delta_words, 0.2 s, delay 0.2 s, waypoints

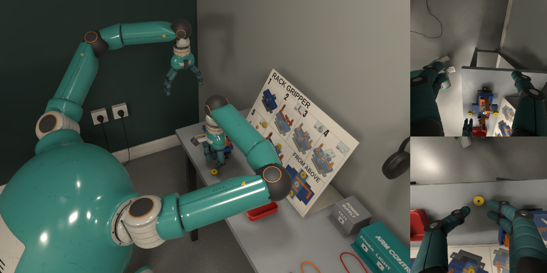R 30 882 832, -1 100 -1, -41 1 91, 30, tips 0 -24 145, 12 23 146, -12 23 147. L -86 795 1156, 0 100 0, 91 0 42, 123, tips 0 71 146, 12 -70 146, -12 -70 146. Base. Camera 946, 0 68 74, 100 0 0

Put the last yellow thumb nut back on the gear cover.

R right 1 down 36 near 2 cw 1 open 1t500500500i500500500m500500500 L right 0 tipaway 0 close 1t500500500i500500500m500501500 B500500500
